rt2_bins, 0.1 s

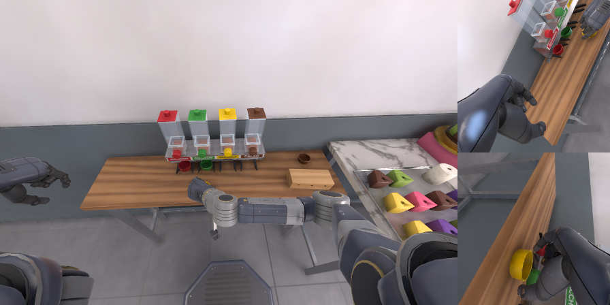R 431 88 834, 71 -12 -69, 17 99 0, 44, tips 15 6 125, 15 88 126, 6 44 74, -10 40 66, -22 39 60. L 316 431 1052, 8 15 -98, -87 49 0, 18, tips 15 -23 124, 15 -70 125, 6 -43 75, -9 -40 66, -21 -39 60. Base. Camera 110 -2 1419, 65 -3 -76, -4 -100 0

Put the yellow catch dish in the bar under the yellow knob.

0 128 128 126 128 128 128 137 128 128 128 128 128 128 128 128 128 128 128 128 128 128 128 128 128 128 128 128 128 207 128 128 128 128 128 128 128 128 128 128 128 128 128 128 128 128 128 128
